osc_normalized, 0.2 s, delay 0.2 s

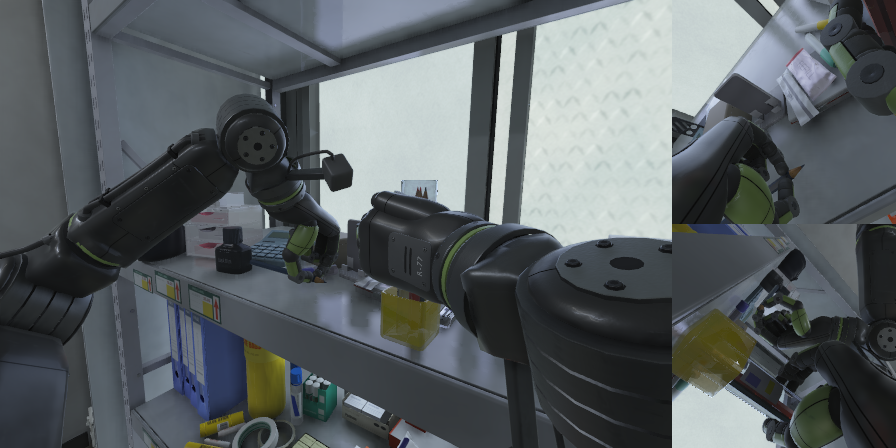R 401 188 1438, 96 26 9, -26 97 0, 32, tips 16 23 124, 24 69 125, 6 70 125, -10 43 56, -22 42 51. L 400 343 1353, 2 16 -99, -100 -4 -2, 0, tips 18 -35 106, 19 -53 109, 6 -44 66, -10 -42 58, -22 -41 53. Camera 95 59 1494, 78 61 -14, 62 -79 0

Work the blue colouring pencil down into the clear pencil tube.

[0.000, 0.000, 0.000, 0.000, 0.000, 0.000, 0.64, 0.000, 0.000, 0.000, 0.000, 0.000, 0.000, 0.000, 0.000, 0.000, 0.000, 0.000, 0.000, 0.000, 0.000, 0.000, -0.010, -0.064, 0.149, -0.186, -0.079, 0.075, 1.00, 0.000, 0.000, 0.000, 0.000, 0.000, 0.000, 0.000, 0.000, 0.000, 0.000, 0.000, 0.000, 0.000, 0.000, 0.000]
